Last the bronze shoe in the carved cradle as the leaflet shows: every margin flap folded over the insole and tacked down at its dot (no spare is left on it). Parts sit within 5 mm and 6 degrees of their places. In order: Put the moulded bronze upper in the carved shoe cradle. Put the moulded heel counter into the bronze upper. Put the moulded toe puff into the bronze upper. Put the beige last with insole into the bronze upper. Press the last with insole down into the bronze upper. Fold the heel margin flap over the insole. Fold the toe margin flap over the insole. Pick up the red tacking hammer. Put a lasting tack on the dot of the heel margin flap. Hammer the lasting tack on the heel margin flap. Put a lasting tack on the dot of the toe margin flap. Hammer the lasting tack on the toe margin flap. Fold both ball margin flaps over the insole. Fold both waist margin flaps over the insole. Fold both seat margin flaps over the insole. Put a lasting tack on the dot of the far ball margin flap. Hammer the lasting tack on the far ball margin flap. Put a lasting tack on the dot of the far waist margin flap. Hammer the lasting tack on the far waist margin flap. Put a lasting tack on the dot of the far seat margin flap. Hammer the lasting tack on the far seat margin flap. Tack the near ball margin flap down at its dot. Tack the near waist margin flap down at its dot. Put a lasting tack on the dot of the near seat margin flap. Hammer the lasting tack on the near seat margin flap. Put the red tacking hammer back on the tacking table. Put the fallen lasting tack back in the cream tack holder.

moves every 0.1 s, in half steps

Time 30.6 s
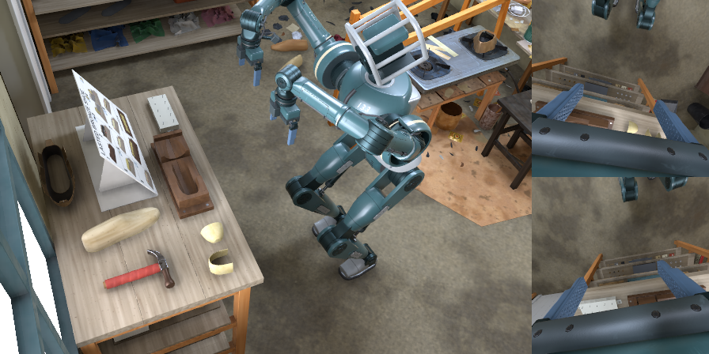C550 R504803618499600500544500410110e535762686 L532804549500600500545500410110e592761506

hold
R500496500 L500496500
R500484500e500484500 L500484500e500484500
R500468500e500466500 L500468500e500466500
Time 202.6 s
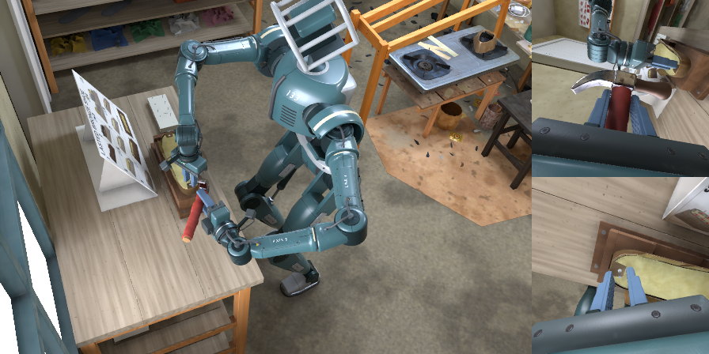C550 R460840524500600500420500560020e458771597 L473804483445502584501600499031e575787449

R500482500 L497498508
R500470502 L490498523
R496464517 L482496544500500500500
R488468541 L472494565498500498500
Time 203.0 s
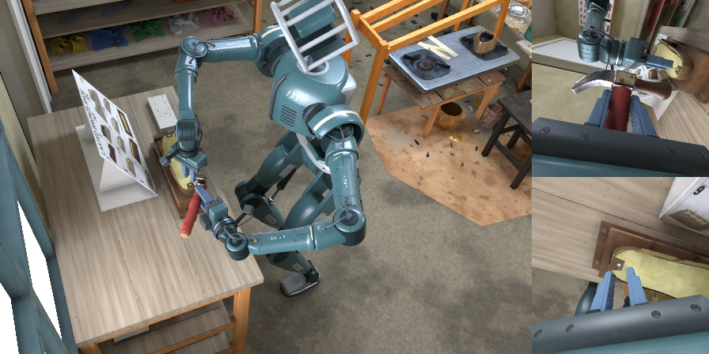C550 R460834525500600500420500560020e457767599 L471804488445502584501600499031e573787449

R480480566 L466492580
R474490587 L464492586
R470498599 L464494584498500498500
R470500603 L466494582
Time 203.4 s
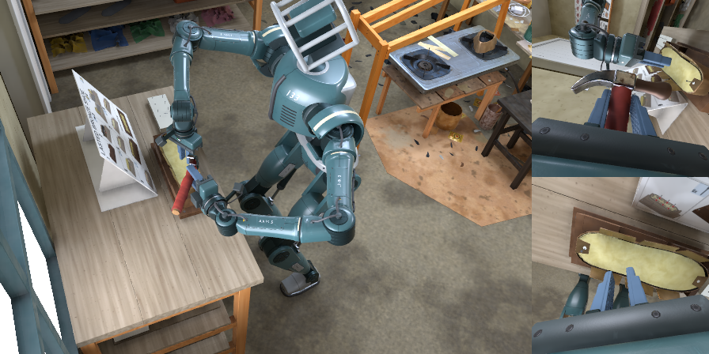C550 R454831543500600500420500560020e452764617 L462803506445504584503600497031e565787449

R470500603 L471494569
R472500601 L479494550500500500500
R472500601 L489496529
R470498601
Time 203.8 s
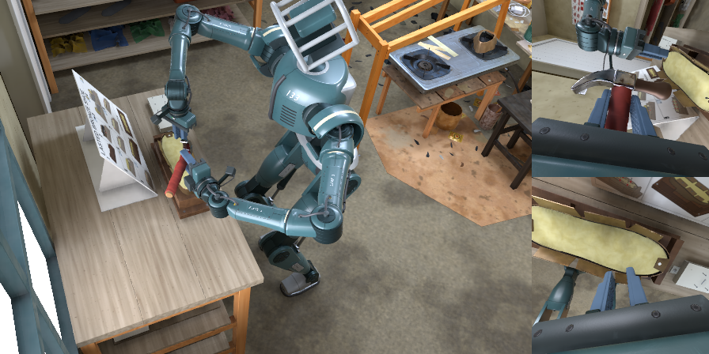C550 R448831566500600500420500560020e451765640 L458802517445505584503600496031e558788450

R470498601
R472500601 L500500498
R472506599
R471516595
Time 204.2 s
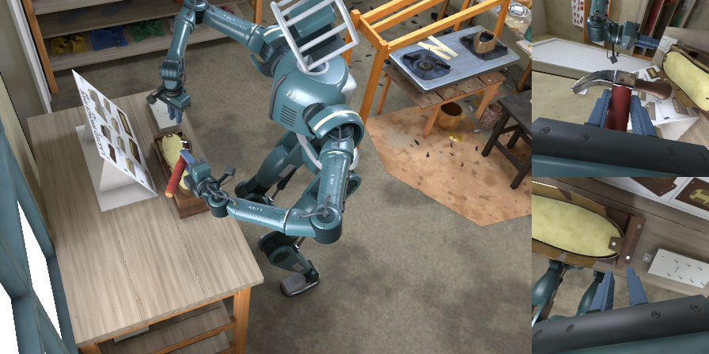C550 R441832588500600500420500560020e456768661 L457802517445505584503600496031e558788450

R473530591
R474546587
R476554585
R476556585
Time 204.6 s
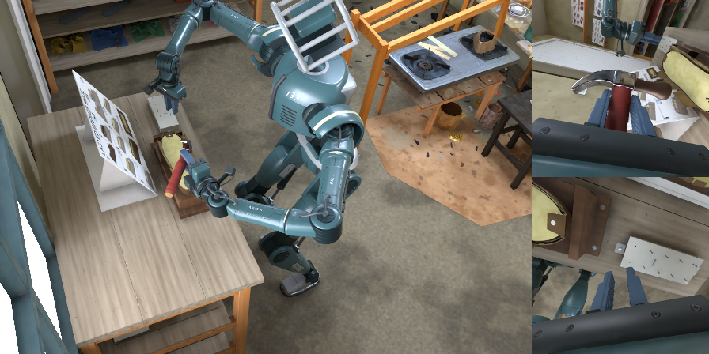C550 R435841608500600500420500560020e463775677 L457802517445505584503600496031e558788450

R479550574
R483538554
R489522531
hold
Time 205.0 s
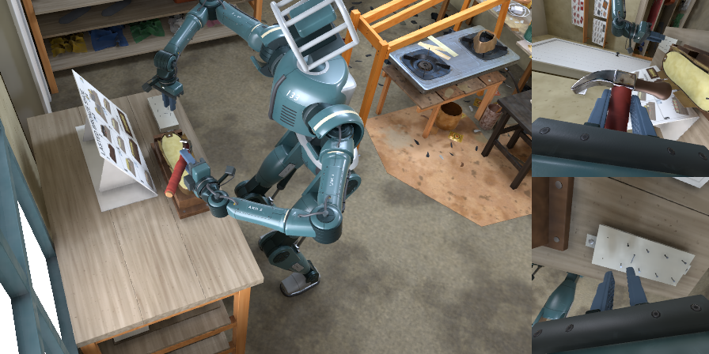C550 R431849621500600501420500560020e468779684 L457802517445505584503600496031e558788450

R500500502
hold
hold
R500500500 L504466516501500514500e500498500
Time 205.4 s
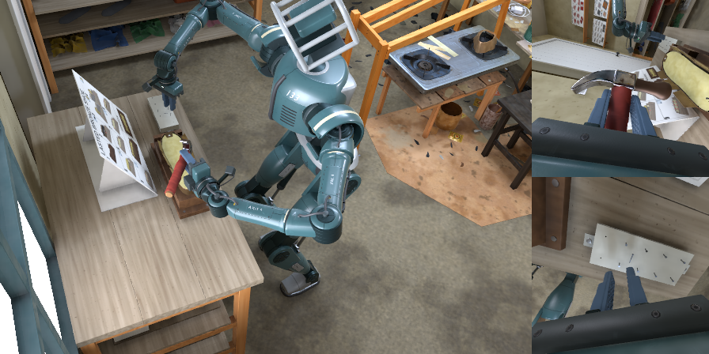C550 R431849621500600501420499560020e469779684 L457801518445504584502600496031e558788450

L507440527505498526500e500496500
L506456521504498520500e502498500
L502510504498500504500e502508500
L501646490481500488500e494530503
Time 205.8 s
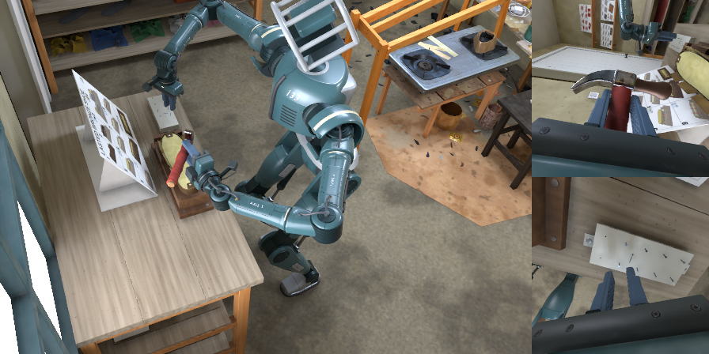C550 R431849621500600501420499560020e469779684 L458799521444500583492600495031e558788450

L503734486468500479500
L502546498496502496500
L499312510524500516500
L499322514520500516500
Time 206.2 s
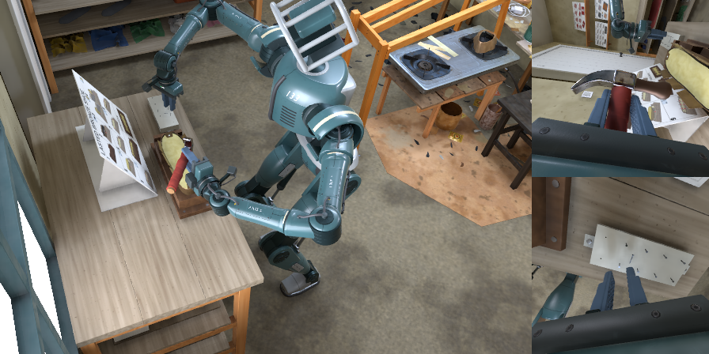C550 R431849621500600501420499560020e469779684 L458797521445499583491599495031e558789450

L505474506504500504500
L499658486483500488500
L502740482470500479500
L504544500496500496500
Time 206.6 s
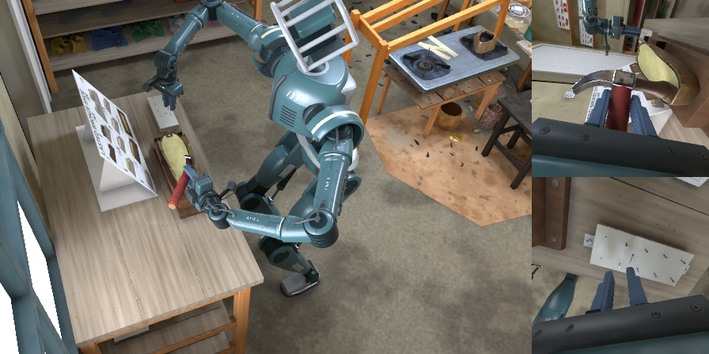C550 R431849621500600501420499560020e469779684 L458823519445510583497599487031e556794451

L499328512521500514500
L499326514520502516500
L506470503504502504500
L501652488483498488500
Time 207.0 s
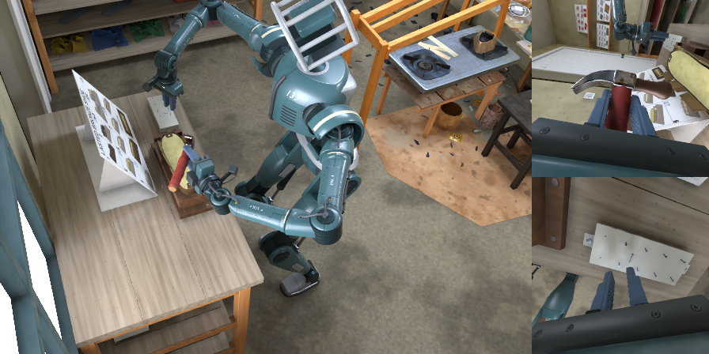C550 R431849621500600501420499560020e469779684 L459805521445502583493599493031e558789450

L498738484470498479500
L502544498496500496500
L505344508519500508500
L496328500518502502500
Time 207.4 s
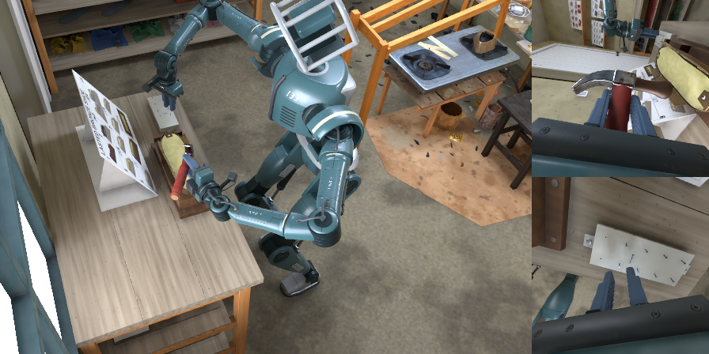C550 R431850621500600501420499560020e469779684 L458804520445502583494600494031e558792451

L496434484508502483500e502448496
L494496480505500485500
L497500492502500496500
L500496500
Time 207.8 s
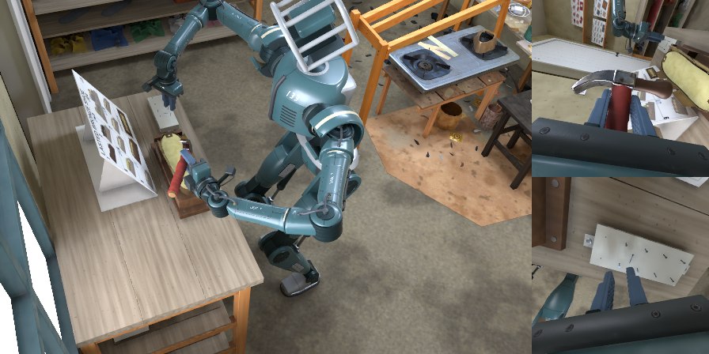C550 R431849621500600501420499560020e469779684 L458802517445505584503600496031e558785450

hold
L500498502502500502500
L497498512512500515500
L496494520519500528500
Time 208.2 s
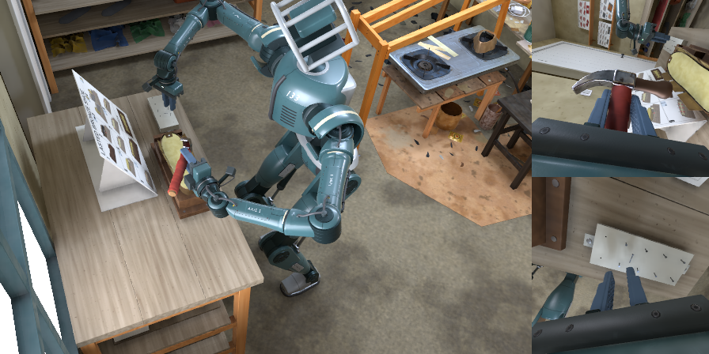C550 R431849621500600501420499560020e469779684 L457802519445497584495600501031e557788450

L497496512514500521500
R500502500498500500496 L500522502502500504500
R502508500498500502500 L503646492481500488500
R502518500498500504500 L507732485468500479500
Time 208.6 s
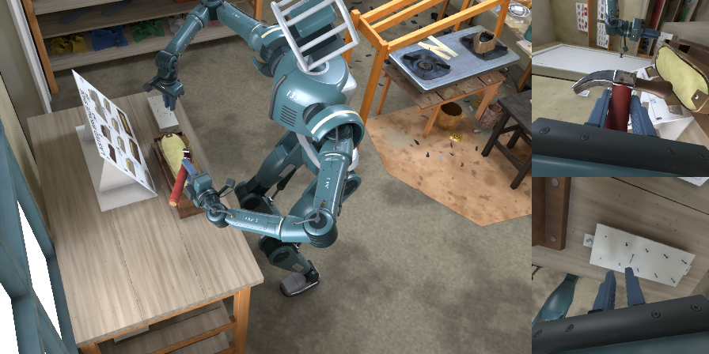C550 R432851621499600500420499560016e469780684 L458823519446502584496600495031e556795452

R502530500497498506500 L504546496496500496500
R502534502497498506500 L501342512517500510500
R502530502 L496322517519500512500
R502518502498500502500 L503448506504500504500
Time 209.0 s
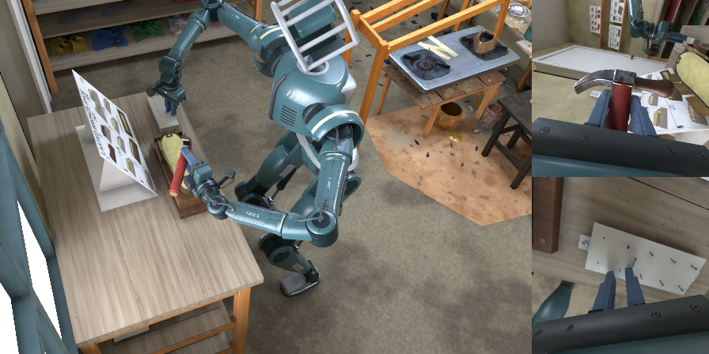C550 R432857621495600498420497559016e470782685 L457802521445490583490599505031e557794451

R500512498 L503638488483500488500
L504732481470500479500
R498502500 L502544498496500496500
L501340514517500510500
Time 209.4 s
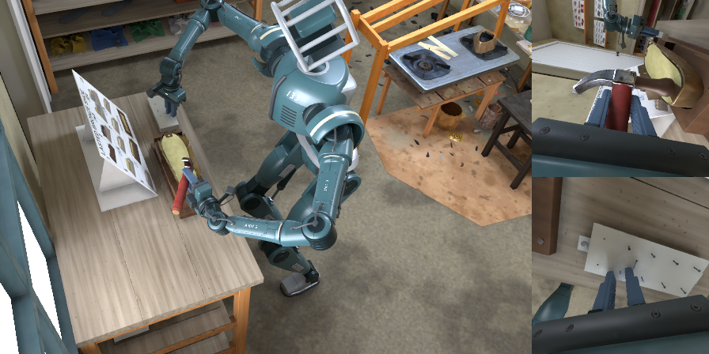C550 R432858621495600498420497559016e470782685 L457818519445498583495600499031e555799452

L497322508508502503500
L503428494491502487500
L501492486491500487500
hold
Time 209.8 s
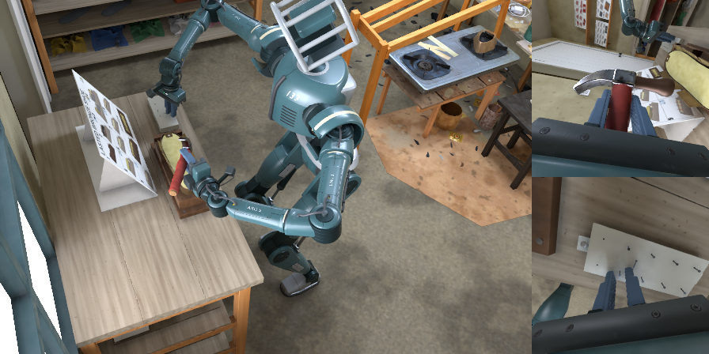C550 R432858621495600498420497559016e470782685 L457801518445503584500600497030e558787450

L500498500
hold
hold
R500500500500500500484
hold
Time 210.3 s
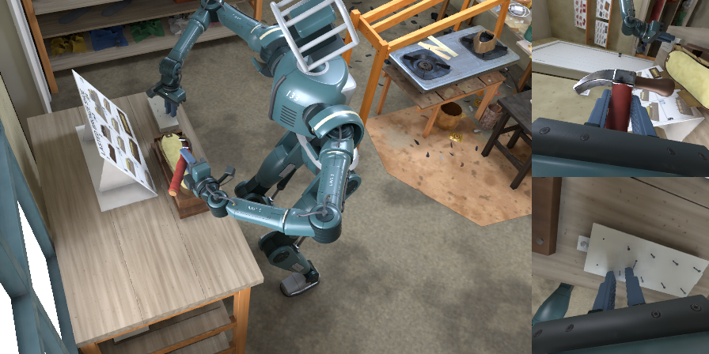C550 R432858621495600498420497559014e470782685 L457801518445503584500600497030e558787450

hold
hold
hold
hold
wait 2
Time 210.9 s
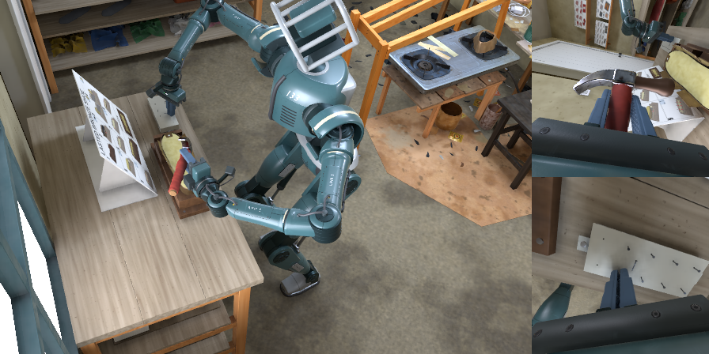C550 R432858621495600498420497559002e470782685 L457801518445503584500600497030e558787450

R500496500 L500516502502500504500
R500490500 L498536504503500508500
R500482500 L499560506505500510500
R502474500 L499578508507500511500e485550510
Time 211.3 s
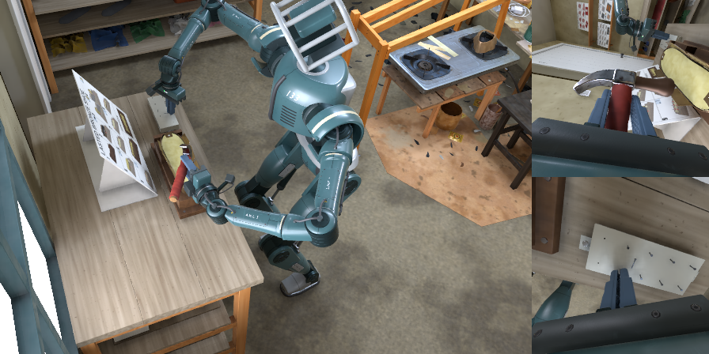C550 R432855621495600498420497559002e470782686 L457812519445497584494600499030e556793451

R502466496 L499576506505500510500e483548512
R501458486 L498564504
R504450461502500498500 L500548502
R508444437504502496500e463468455 L500534500498498500500
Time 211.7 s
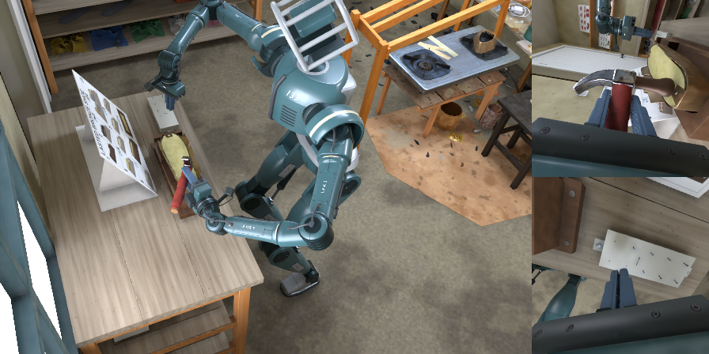C550 R433845615496600498420498560002e468779684 L457825520446495584491600500030e554802453

R510440419503502494500 L500520498
R511440408501500494500 L500520498
R510450402502500496500 L500520500496500496500
R510462401502500496500
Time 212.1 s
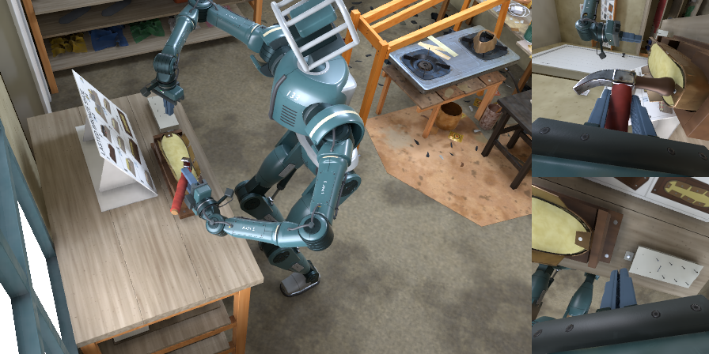C550 R435833595499600500420499560002e458772668 L457825520445493583490599501030e554803454

R511482404 L502520500
R509502413
R506514439e482496443
R501514468
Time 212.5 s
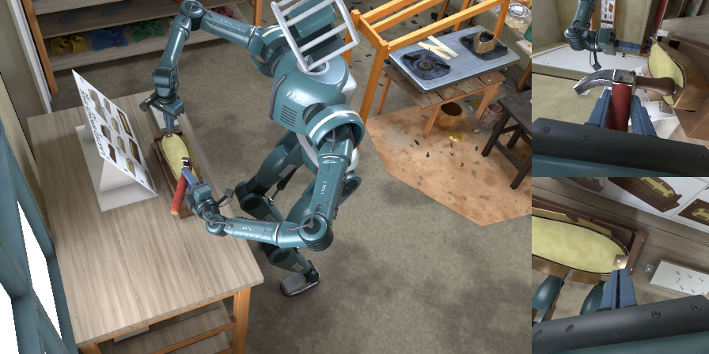C550 R437833578500600500420500560002e452769652 L456825520445493583490599502030e554803454

R499508488
hold
hold
hold
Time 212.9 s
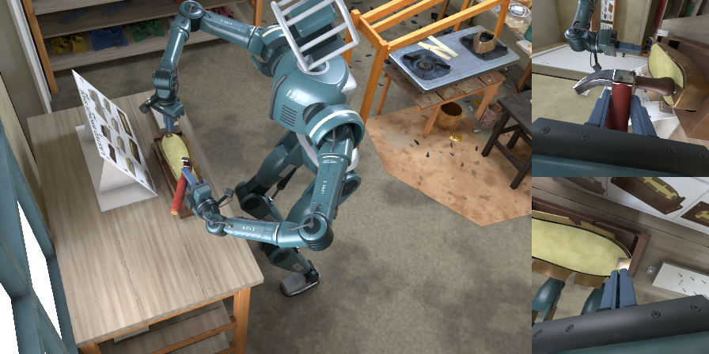C550 R437834578500600500420500560002e452770650 L457825520445493583490599501030e554803454

hold
hold
R498502498
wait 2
R498500500
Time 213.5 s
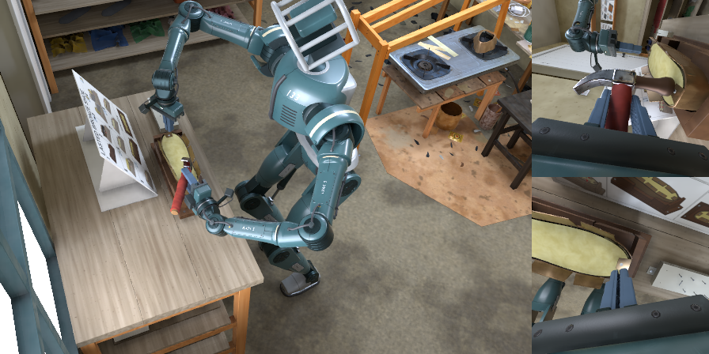C550 R437834578500600500420500560002e452770650 L457825520445493583490599501030e554803454

hold
R498502500
R498508500
R498516500
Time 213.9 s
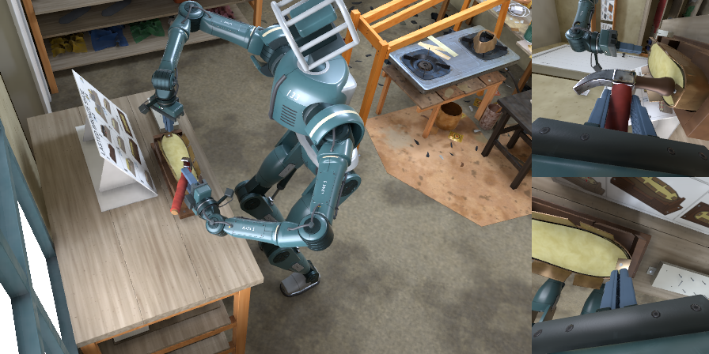C550 R437835578500600500420500560002e452770650 L457825520445493583490599501030e554803454

R496520500
R496518500500500502500
R498514500
R500510500
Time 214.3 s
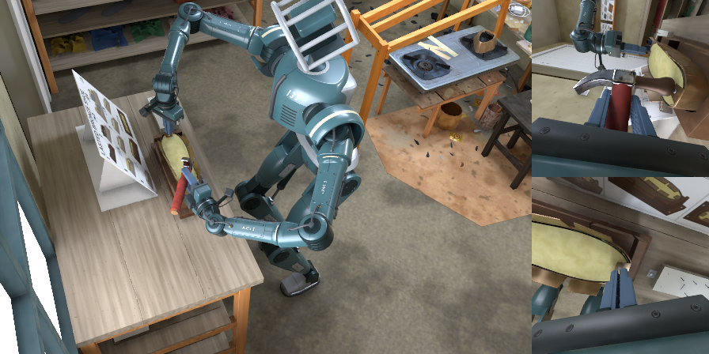C550 R436838578499600500420499560002e451771650 L457825520445493583490599501030e554803454

R500508500
R500510500
hold
R500512502
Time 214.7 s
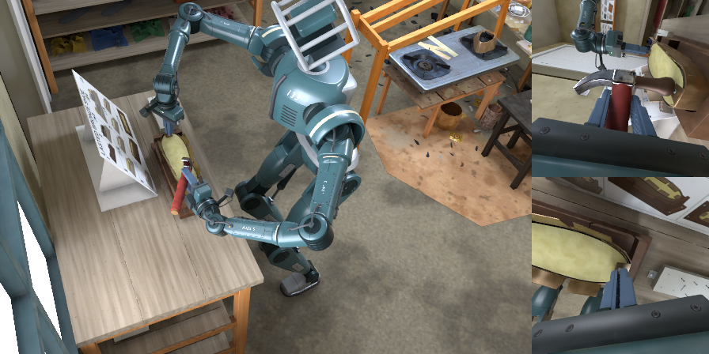C550 R436839578499600500420499560002e451772650 L457825520445493583490599501030e554803454

hold
hold
hold
hold
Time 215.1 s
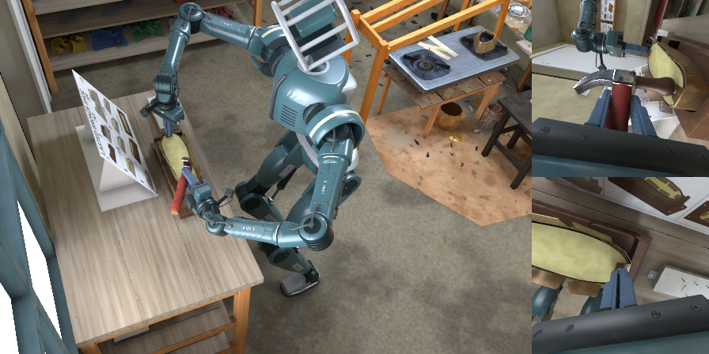C550 R436839578499600499420499560002e451772651 L457825520445493583490599501030e554803454

R500508500
hold
R500506500
hold
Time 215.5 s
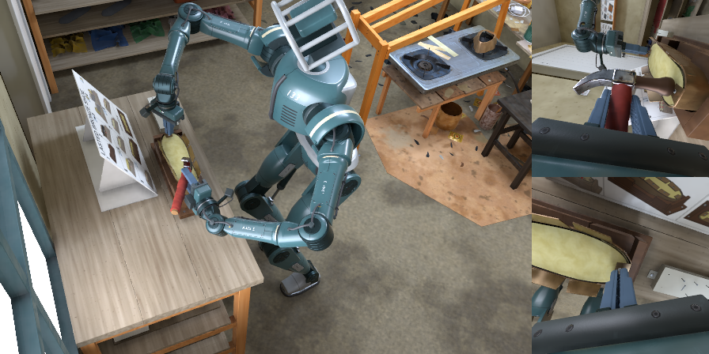C550 R436839578499600500420499560002e451772650 L457825520445493583490599501030e554803454

hold
R500506500502500498518
hold
hold
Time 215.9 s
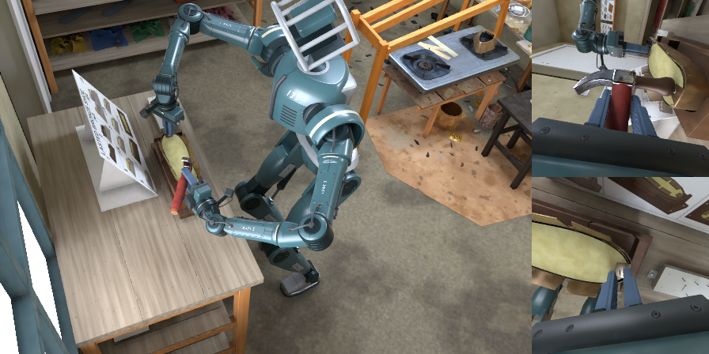C550 R437840578500600500420500560015e451772650 L457825520445493583490599501030e554803454

hold
hold
R498496498
R498492498
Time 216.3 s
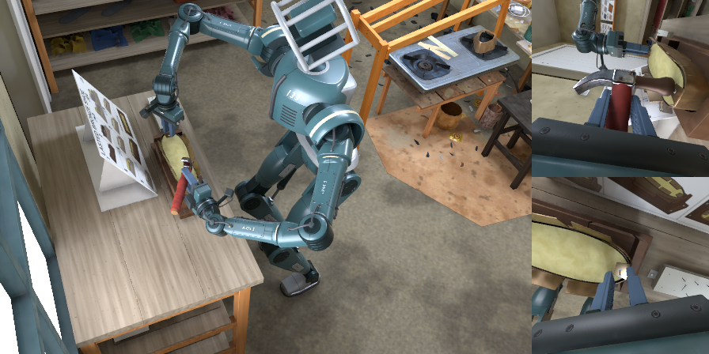C550 R437839578500600500420500560020e451772650 L457825520445493583490599501030e554803454

R498480500 L502516500
R498470500 L502512500496500498500
R497468506500494500500 L502504502
R493470513500486500500 L502494502498500498500
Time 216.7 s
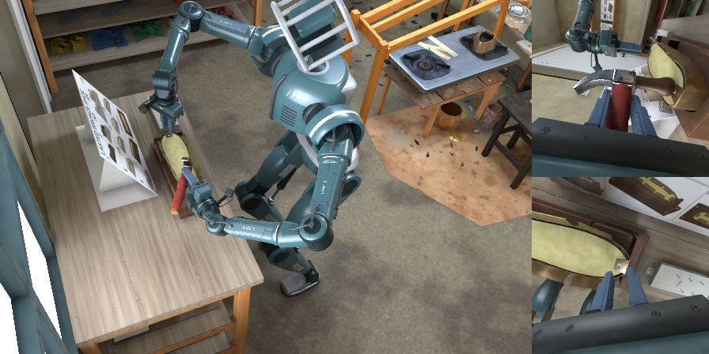C550 R436834578500600500419500558020e452770651 L457825520445494583490599501030e554802453

R488480523500478500500 L500472504500502498500
R485492530500470500500 L497448506
R485498536500466500500 L489446527
R485498536500466500500 L479454552
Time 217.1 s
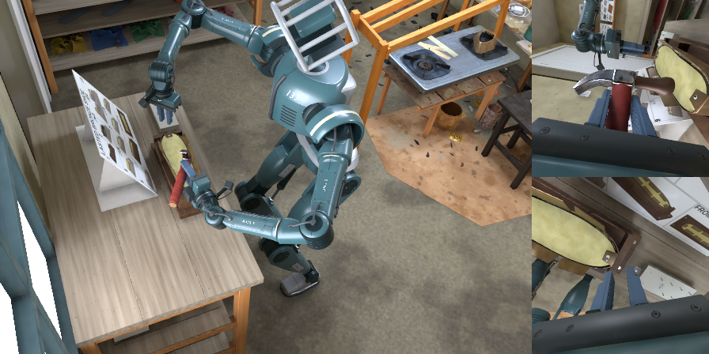C550 R433831585500600500408500540020e453770657 L455817522446495584491600500030e553799453

R483498534500466500500 L469464573
R481500534500466500540 L462472584500500500500
R483500536500466498540 L461476590
R483498536500466498540 L461476590500500498500
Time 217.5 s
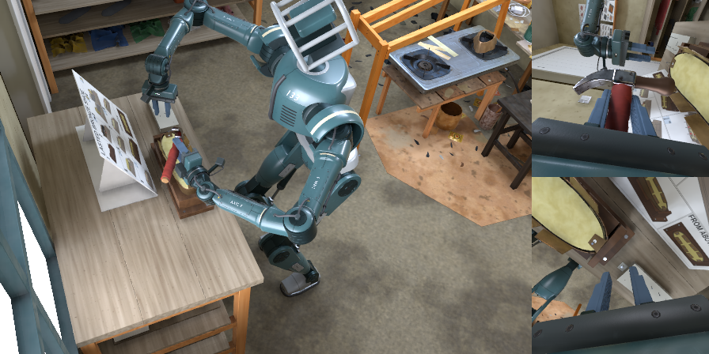C550 R429830592500600500401500515033e456771662 L447810540446495584491600500030e541799457

R482496540500466500540 L461476590
R480496544500466500540 L459476591498500500500
R479494548500466500540 L461476590
R479494550500464500540 L462476588500500498500
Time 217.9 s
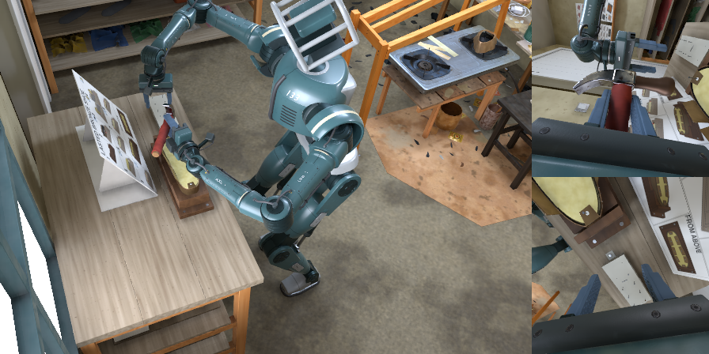C550 R425829602500600500401500488069e459773669 L438805560446497584491600498030e525799466

R477492553500464500539 L469482571
R477492551500468500500 L479488548
R484494538500474500500 L488492521
R488496525500482500500 L497496506500500500500
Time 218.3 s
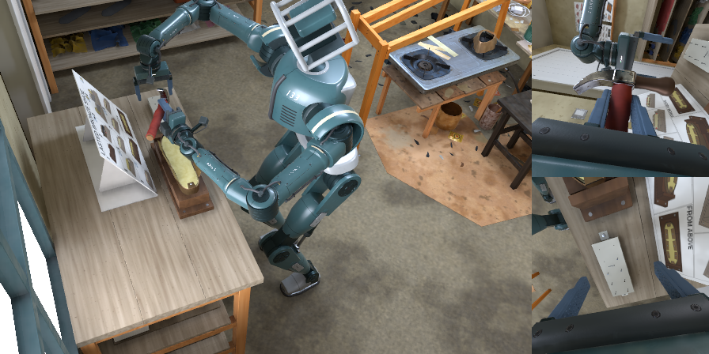C550 R421828613500600500406500465105e462774675 L433802572446497584492600498030e517798474

R493498515500490500500
hold
hold
hold
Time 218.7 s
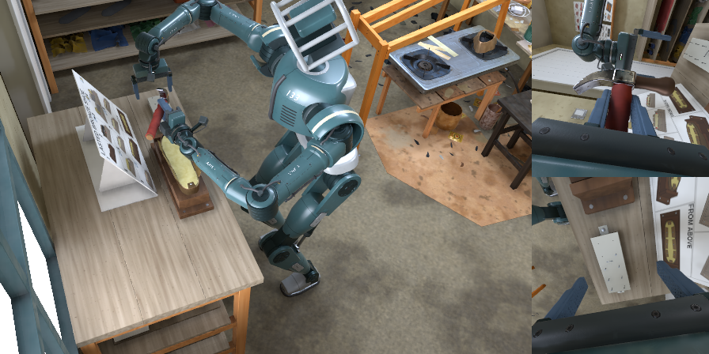C550 R420827615500600500408500461108e463774676 L433802572446498584492600498030e516798474

L497468512504500518500
L492442523505498534500
L494456517504498524500
L500508502499500506500
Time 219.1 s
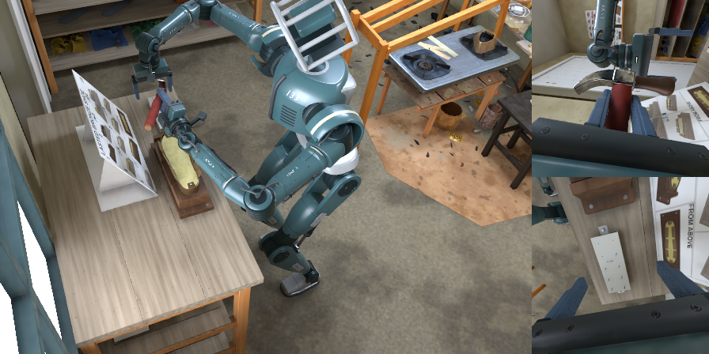C550 R420827615500600500408500461108e463774676 L432794575446487583477597500030e515803477

L511646489481500488500
L518734482468500479500
L504544496496500496500
L485312514526500516500
